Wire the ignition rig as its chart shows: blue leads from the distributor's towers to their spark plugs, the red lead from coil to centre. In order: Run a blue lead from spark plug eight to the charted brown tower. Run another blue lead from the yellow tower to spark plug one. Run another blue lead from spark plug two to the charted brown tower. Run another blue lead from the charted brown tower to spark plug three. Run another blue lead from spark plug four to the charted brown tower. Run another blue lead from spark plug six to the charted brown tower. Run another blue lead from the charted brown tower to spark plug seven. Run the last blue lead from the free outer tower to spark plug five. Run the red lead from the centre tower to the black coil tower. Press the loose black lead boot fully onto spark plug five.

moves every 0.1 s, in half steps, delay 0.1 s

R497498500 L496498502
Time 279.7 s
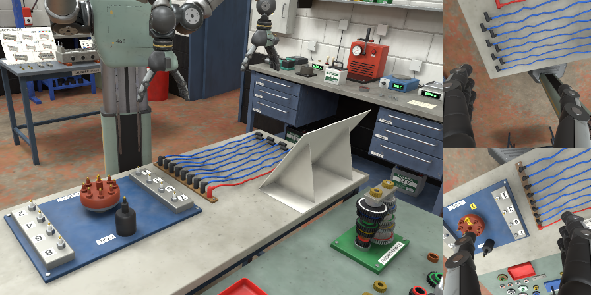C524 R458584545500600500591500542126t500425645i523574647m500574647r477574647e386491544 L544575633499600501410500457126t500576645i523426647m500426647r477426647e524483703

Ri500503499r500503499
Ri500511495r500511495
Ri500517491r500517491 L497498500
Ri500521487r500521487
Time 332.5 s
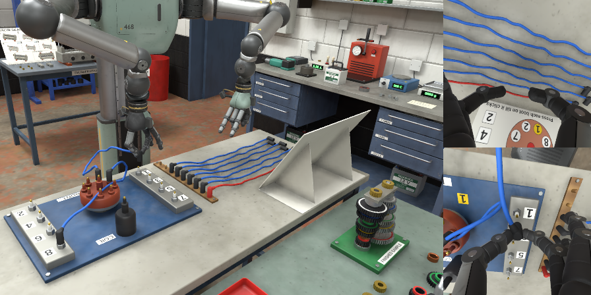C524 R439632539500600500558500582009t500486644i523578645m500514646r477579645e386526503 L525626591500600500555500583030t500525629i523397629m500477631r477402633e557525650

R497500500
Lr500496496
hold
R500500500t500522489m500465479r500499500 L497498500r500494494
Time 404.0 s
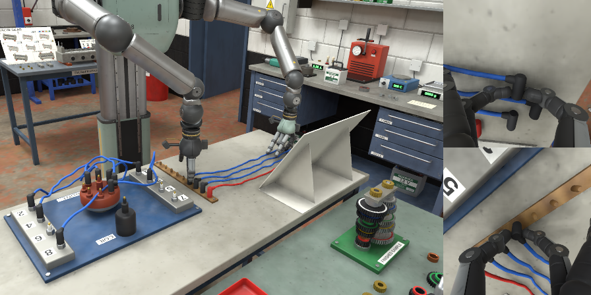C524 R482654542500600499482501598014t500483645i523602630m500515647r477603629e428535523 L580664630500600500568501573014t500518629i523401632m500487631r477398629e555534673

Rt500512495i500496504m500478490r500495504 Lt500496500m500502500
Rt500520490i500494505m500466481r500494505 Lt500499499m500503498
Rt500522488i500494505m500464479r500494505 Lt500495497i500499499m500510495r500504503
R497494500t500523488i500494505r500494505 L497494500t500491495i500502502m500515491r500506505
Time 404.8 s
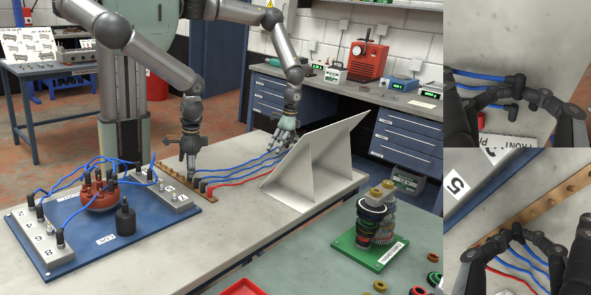C524 R482649541500600499481500598010t500485644i523592638m500513646r477592637e427531521 L579658630500600500568500573010t500516629i523406636m500489631r477404634e555530676

R462410466500488500500t500514494i500495503m500476489r500493504 L435398450502498501500i500506504r500507504
R454412458500482500500i500495503r500493504e451426468 L431396445502498504500r500507504e502488497
R446426448502476501500t500516493i500495503m500473486r500493504e443432470 L431402442506496509500i500504502r500507504e509476472
R439440438502472501500t500518492m500469483e433444470 L428410440507492515500r500507504e515470454
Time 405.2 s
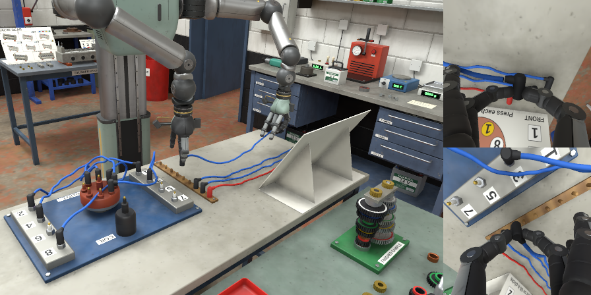C524 R473628533500600499469501595010t500485644i523586642m500513646r477583643e413513512 L565634618499600500567501574009t500516629i523413641m500489631r477413640e554523679

R432462430500470500500t500520490i500498501m500466480e426458473 L420424429508488520500i500503501r500507504e516478431
R423476425500468500500t500522489m500465478e424466476 L412440424510486524500i500504502r500506503e515484415
R418486421500466500500e420478478 L405460416511484527500i500505502e514490400
R418492421500466500500i500499501e416498478 L400480416512484528500e507498395
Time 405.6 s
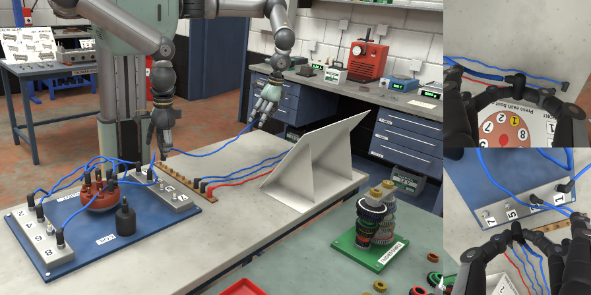C524 R460621519500600500451501587010t500485644i523583643m500513646r477579645e400506507 L550620605486599505561504579010t500516629i523417643m500489631r477420644e557519669

R418494418500464500500e409514480 L399490415513482531500i500504502e502510389
R418494418500462500500e413516485 L400494413513482531500e496520394
R420494422500462500500i500502499e420514493 L403498415510482531500e489524404
R418492421500462500500e425512496 L400498416512480532500e482526407
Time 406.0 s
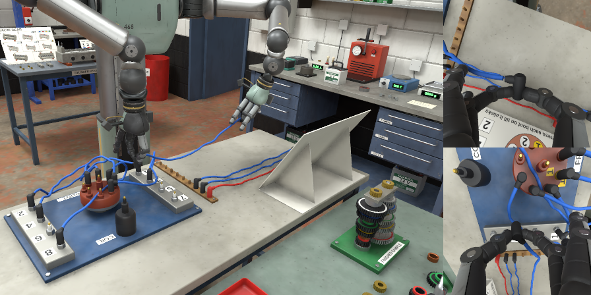C524 R442620502501600500429500570010t500485644i523583644m500513646r477579645e380507503 L528617586465593511548508587009t500516629i523421645m500489631r477422645e557521647

R418492421500462500500i500504498e430516500 L400496416512480532500
R418492421500464500500e437514503 L402496417510480531500
R420494422500468500500i500503498e443516504 L405500419511480530500
R421494421497468500500e452516506 L404500418512480532500
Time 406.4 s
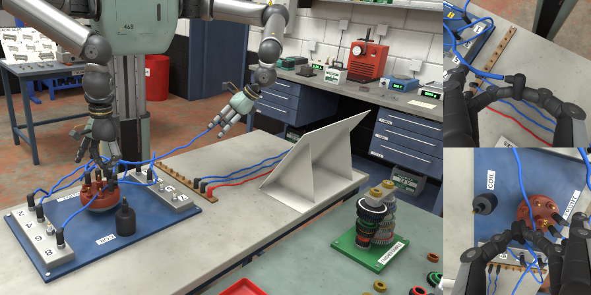C524 R422619482501600501411500545010t500485644i523586642m500513646r477579645e359510504 L504617565440579512530508595009t500516629i523422645m500489631r477422645e551529624

R420496422497470500500 L402498417510480531500
R423498425499474502500 L402498417509482528500
R432504430500478500500e484520501 L402498417509484526500
R442516443500482500500t500519491m500468482e494526498 L404500418508484523500
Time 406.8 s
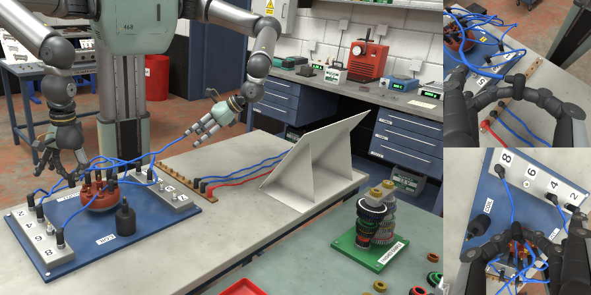C524 R405618465500600500403500526010t500485644i523586642m500513646r477579645e352513505 L481616546423563509516505599009t500516629i523422645m500489631r477422645e540540608

R458538463t500516493m500473486r500499500e508526496 L405498419507486522500
R479550481497494500500t500518492m500469483e519524494 L411498425506488519500
R493550495t500516493m500472485 L431498445504490512500
R500540503t500518492m500469483r500499500 L452496464501494508500
